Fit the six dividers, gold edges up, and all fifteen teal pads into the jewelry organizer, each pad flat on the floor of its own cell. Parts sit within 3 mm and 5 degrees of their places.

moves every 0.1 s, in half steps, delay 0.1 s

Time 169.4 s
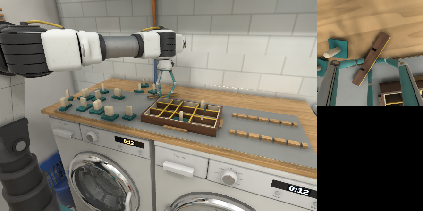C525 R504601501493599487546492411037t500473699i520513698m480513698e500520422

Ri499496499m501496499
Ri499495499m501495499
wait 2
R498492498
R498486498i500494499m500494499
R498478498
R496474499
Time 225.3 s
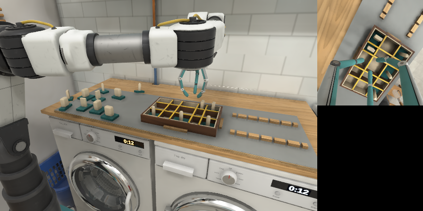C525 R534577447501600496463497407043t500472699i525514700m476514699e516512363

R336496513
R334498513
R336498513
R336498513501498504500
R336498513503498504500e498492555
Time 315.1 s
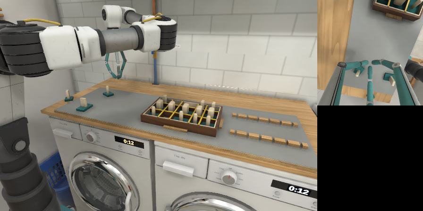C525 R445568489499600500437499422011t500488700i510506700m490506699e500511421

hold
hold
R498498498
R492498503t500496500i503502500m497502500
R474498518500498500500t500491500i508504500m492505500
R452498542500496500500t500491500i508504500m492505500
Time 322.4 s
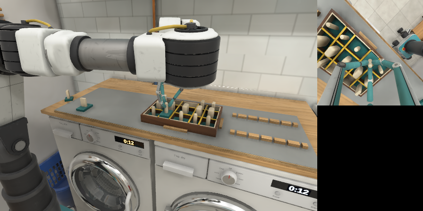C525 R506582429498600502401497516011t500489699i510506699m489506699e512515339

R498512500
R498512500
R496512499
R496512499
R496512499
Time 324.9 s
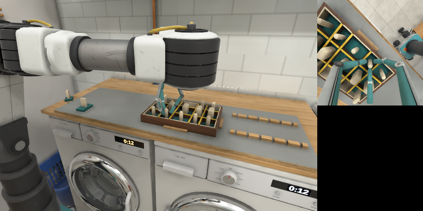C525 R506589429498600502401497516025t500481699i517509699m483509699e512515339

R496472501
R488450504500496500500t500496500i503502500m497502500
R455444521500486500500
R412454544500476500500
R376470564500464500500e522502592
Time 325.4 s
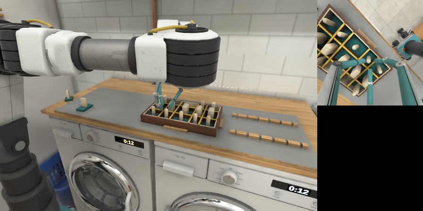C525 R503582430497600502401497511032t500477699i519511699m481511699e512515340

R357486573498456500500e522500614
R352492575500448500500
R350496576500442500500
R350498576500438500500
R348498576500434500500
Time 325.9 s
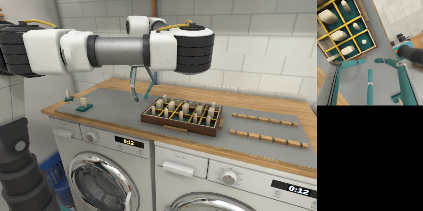C525 R474580446498600500403498477033t500477699i520511699m480512699e516515365

R348498576500430500500
R348498576502428500500e464504661
R350498576502428500500e450498660
R350498576502426500500
R350496576502426500500
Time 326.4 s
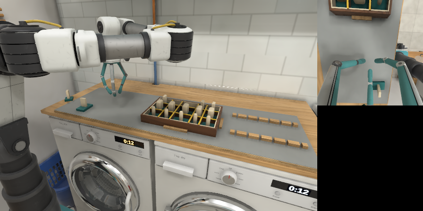C525 R443580462498600499427498432033t500477699i520511699m480512699e511516401

R349498574502426500500
R349498574502428500500
R349498574502428500500
R349498574502432500500
R350498576502434502500
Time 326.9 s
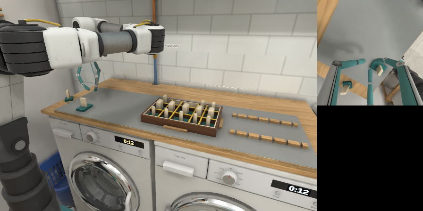C525 R412580479500600498472498404033t500477699i520511699m480512699e491516433

R350498576502438502500
R350498576502442502500
R351498573504448499500
R357502571504456499500
R387516554504466501500
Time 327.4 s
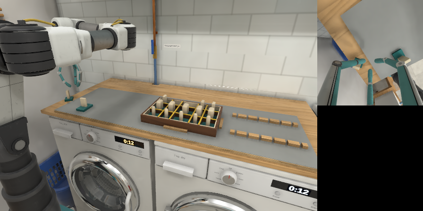C525 R381580495500600499515499401033t500477699i520511699m480512699e463515455

R423528536502478502500
R462526518502488502500
R485514506
hold
hold
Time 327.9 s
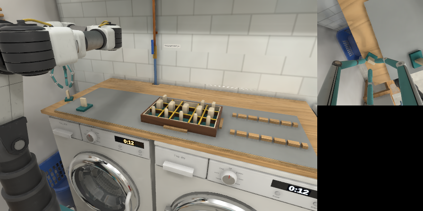C525 R368584502500600500528500404033t500477699i520511699m480512699e447517461

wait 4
R498500498
hold
hold
R498512500
R496524501500500498500
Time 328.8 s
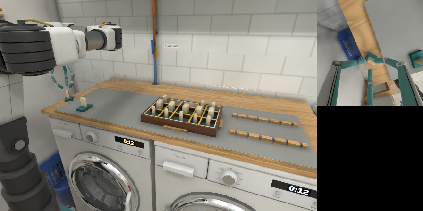C525 R368584502499600500528500404033t500477699i520511699m480512699e447517461

R496538501
R496542501t500502500i498499500m501499500
R498538500t500507500i493496500m506496500
R498526500t500500501i499499500m501499500
R498512498t500504499i494496498m506496498
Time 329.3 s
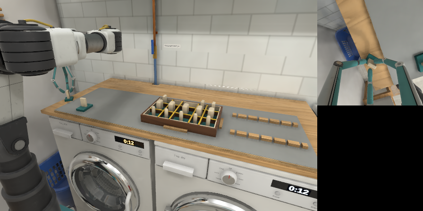C525 R368592502500600500528500404024t500481699i516509699m484509699e447520461

R498504498t500502500i498499500m501500500
Rt500505500i497499501m503499501
Ri498499501m502499501
Rt500504500m503498500
Rt500503499i496498499m503498499
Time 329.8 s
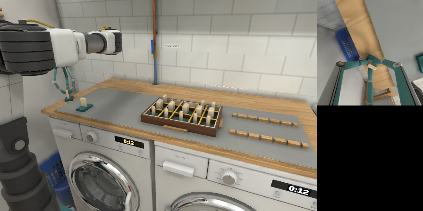C525 R368593502500600500528500404016t500485699i512507699m487508699e447521461

Rt500507498i491495497m509495497
Rt500511496i485491494m514492494
R498488498m514492494
R498468498i486492494
R498436498
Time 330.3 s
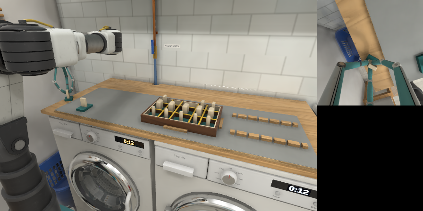C525 R368592502500600500528500404011t500489698i510506699m489506698e447521461

R496404499
R513386494
R543388487500504500500
R582412477500508500500
R618448468498512500500
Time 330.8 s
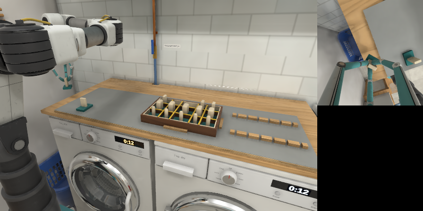C525 R372573501500600500526500404011t500489698i510505699m489506698e449511460

R642476460498514498500
R651492457498516498500
R653498456498518498500
R653500456498520498500
R653500458498520498500
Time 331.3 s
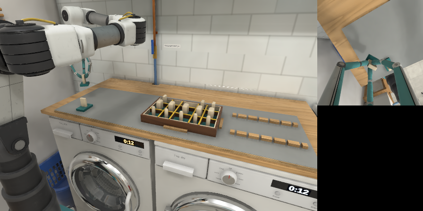C525 R402568493500600500516500401011t500489698i510505699m489506698e474510448

R651498459498522498500
R651498459498522498500
R651496457498522500500
R651498457498524500500i485493494m514493495
R651498457498524498500e575500383
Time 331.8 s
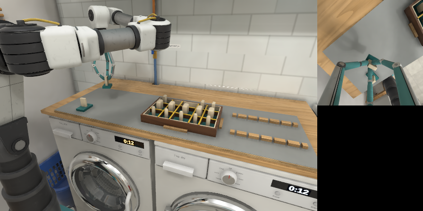C525 R435568484500600499500499400011t500489698i510505699m489506698e496511427

R651498459498524498500
R651496459498524498500
R651498459500524498500
R653498458500522498500
R653498458500522498500
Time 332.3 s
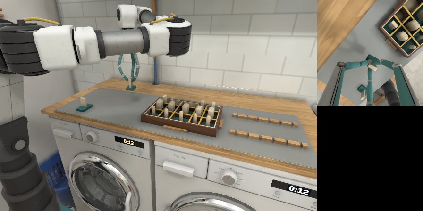C525 R468568475499600498482498402010t500489698i510506699m489506698e510512403

R653496458498520498500
R651498459498520498500
R651498459498518500500
R647506459500516500500
R644522460500514498500
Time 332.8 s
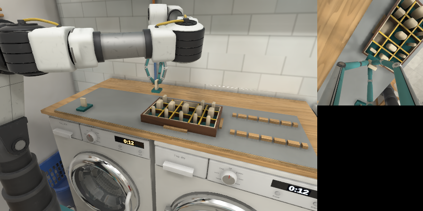C525 R500569467498600497468496405010t500489698i510506699m489506698e515513384

R618540466500512498500
R578556478500510498500
R539550488
R512532496t500508498m515494495
hold
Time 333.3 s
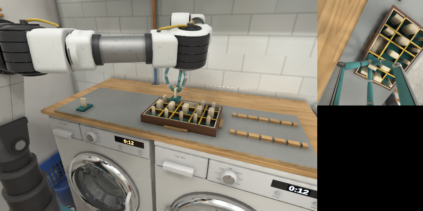C525 R520578461498600497461496408010t500489698i510506699m489506698e516516375

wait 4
R496496499
hold
hold
hold
R498498500502502500500
R498502500
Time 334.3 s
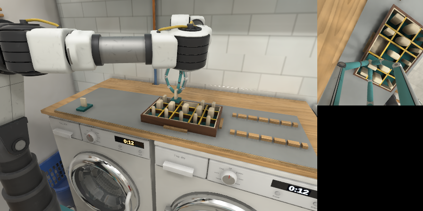C525 R520579461499600497461497408011t500489699i510506699m489506699e516516375

R498506500
R498508498
R498508498
R498508498e501498494
R496510499
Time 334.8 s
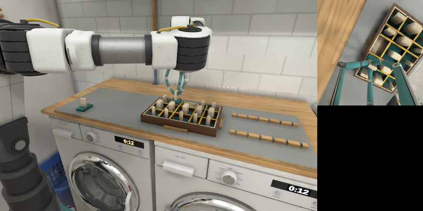C525 R520581461499600498460497408011t500489699i510506699m489506699e516517374

R496510499
R496510499i484494494m515493494
R498510498
R498512498
R498512500
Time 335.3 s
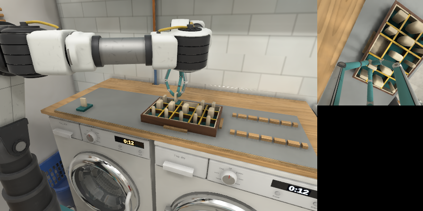C525 R520583461499600498460497408010t500489698i510506699m489506699e516517374

R498512500
R496512499
R496512499
R496512499
R498512498
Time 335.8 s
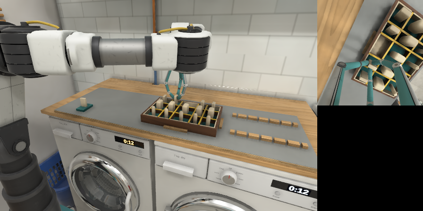C525 R520587461499600498460497408010t500489698i510506699m489506699e516518374

R498510498
hold
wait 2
Rt500505498i488495496m512495496
Rt500502500i496498499m504498499
Rt500499500i501500500m499500500
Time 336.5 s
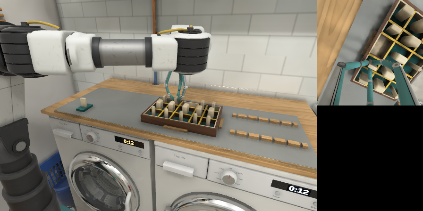C525 R520589461499600498460497408012t500488699i511506699m488507699e516518374

Rt500499500i501501500m499501500
Rt500498500i501501500m499501500
Rt500498500i501501500m498501500
Rt500495500i505503500m496503500
Rt500495500
Rt500496500i504502500
hold
R496492501t500499500m499500500
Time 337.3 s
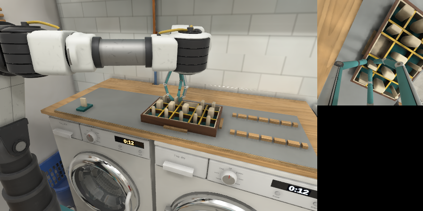C525 R520589461499600498460497408026t500481699i517510699m483510699e516518374

R496474501
R490452500502498500500t500497500i503501500m497501500
R460436500502488500500
R423434500500476500500i502501500
R383452502500462498500t500499501
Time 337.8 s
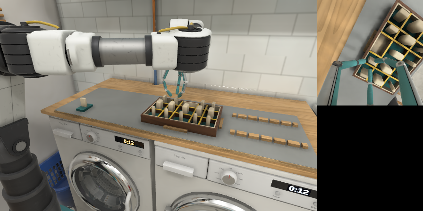C525 R517581462499600499464498407032t500478699i520511699m480511699e516517374

R359474503500452498500
R345490504500444500500e497496531
R342496502500440500500
R340496502500436502500
R340498502500432502500
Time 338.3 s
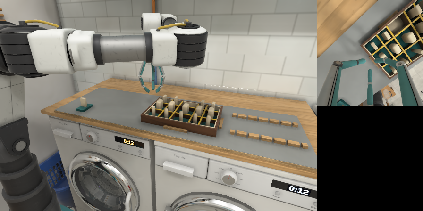C525 R488577463501600499500499400033t500477700i520511699m480511699e516515379

R340498502500428502500
R340498502500426500500
R340498502500426500500e476502591
R342498502500426502500e470498594
R342498502500428502500
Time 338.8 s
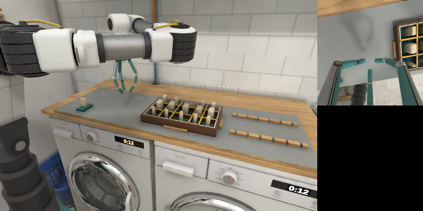C525 R455577464501600499550499413033t500477700i520511699m480511699e512516396

R342498502500432502500
R340498502500436502500
R340498502500440502500
R342498502500446502500
R353502502502452502500
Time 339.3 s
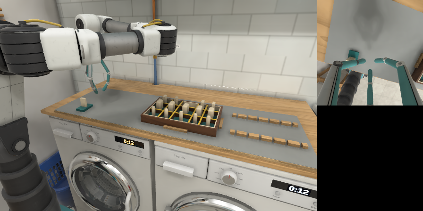C525 R422577465501600500585499447033t500477700i520511699m480511699e501515421

R383514502500464502500
R421524500500476502500
R459522498
hold
hold
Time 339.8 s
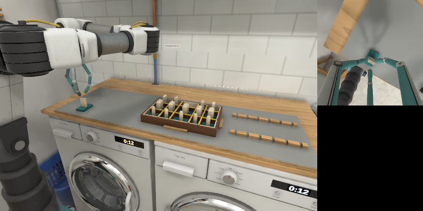C525 R403581465500600500594500466033t500477700i520511699m480511699e486517438

R498500498
hold
hold
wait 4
R498512498e503500495
R498526498
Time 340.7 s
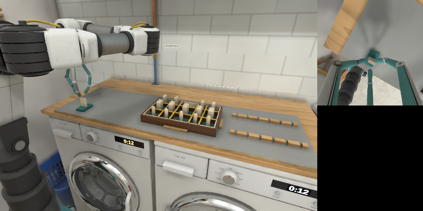C525 R403581465500600500594500466033t500477700i520511699m480511699e486518438

R498540498
R498544498t500504500i498499500m502499500
R498536500t500506500i493496500m507496500
R498524500t500506500i491495500m509495500
Rt500506500i496498500m504498500
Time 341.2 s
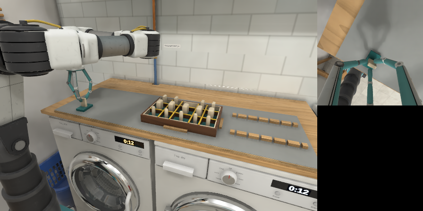C525 R403589465500600500594500466023t500482700i516509700m484509699e487521437

R498504498t500502500i499500500
Rt500505498i494497498m505497498
Rt500510497i488493496m512493496
Rt500513496i484491494m516491494
Rt500511496
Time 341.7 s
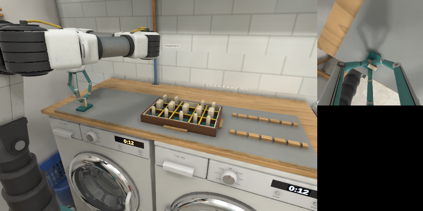C525 R403590465500600500594500466011t500488699i511506699m489506699e487522437

hold
hold
R498478498t500509497
R498454498
R496418499
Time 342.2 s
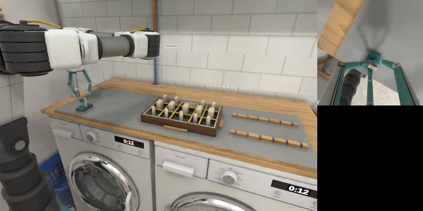C525 R403588465500600500594500466010t500489698i510506699m489506699e487522437

R502394498500502498500
R538396496500512498500
R582416493500522498500
R624448489500534500500
R648474487500542500500
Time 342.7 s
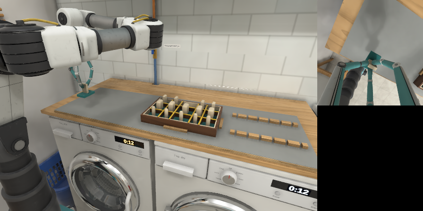C525 R411570465501600500591500458010t500489698i510506699m489506699e490512434

R656490486500548498500
R658496486498554498500
R656498486498558498500i485492494m515493494e566502366
R656498488500560498500e555498368
R656498488500562498500
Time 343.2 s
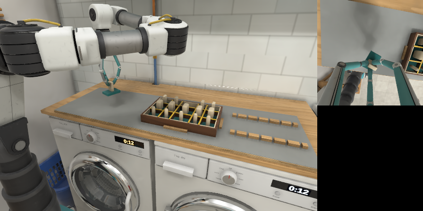C525 R444568462500600499570500428010t500489698i510506699m489506699e508512408

R656498488499564496500
R658498486500566498500
R658498488500566498500
R658496488500566498500
R658496486500564498500
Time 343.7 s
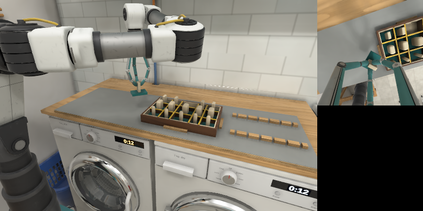C525 R478568460500600499529499404010t500489698i510506699m489506699e515513384

R658496486498562498500
R658498486498560498500
R656498486500556498500
R656502488500552498500
R652516487499546496500e501496482
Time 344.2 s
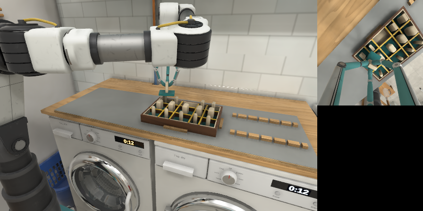C525 R512568457499600498486498401010t500489698i510506699m489506699e516514372

R638532489500540498500
R600548491499530496500
R558554495502520498500t500508497i484493493m516493494
R522540497
R504522497
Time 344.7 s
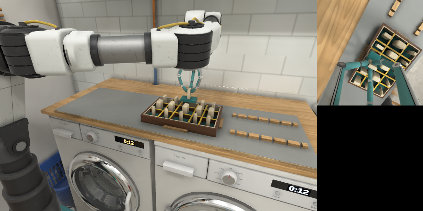C525 R535577455499600497462497407010t500489698i510506699m489506699e516514370

R498504498
R496498499500500498500
hold
hold
R496498501498500500500
